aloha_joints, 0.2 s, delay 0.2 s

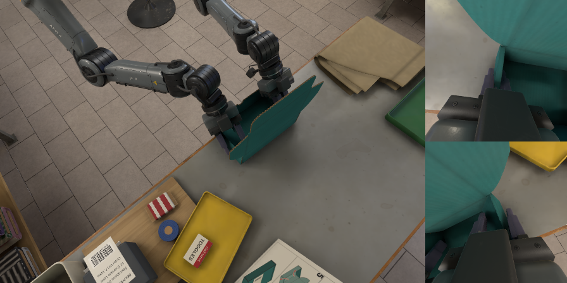R joints 40 1 -32 72 6 -73 46, 726 -77 47, 64 -5 -77, -29 -94 -18, 46. L joints 35 -3 -15 72 6 -69 6, 734 132 25, 62 -3 -78, -6 -100 -1, 13. Torso joints 272. Base. Camera 929 -282 722, -35 22 -91, 65 76 -6
[0.607, -0.051, -0.256, 1.258, 0.103, -1.203, 0.107, 0.14, 0.697, 0.011, -0.552, 1.254, 0.104, -1.275, 0.796, 0.49, 0.272, 0.000, 0.000, 0.000]

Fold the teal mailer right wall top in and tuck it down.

[0.575, -0.050, -0.252, 1.277, 0.091, -1.159, 0.101, 0.07, 0.730, 0.023, -0.531, 1.189, -0.069, -1.264, 0.634, 0.28, 0.272, 0.000, 0.000, 0.000]
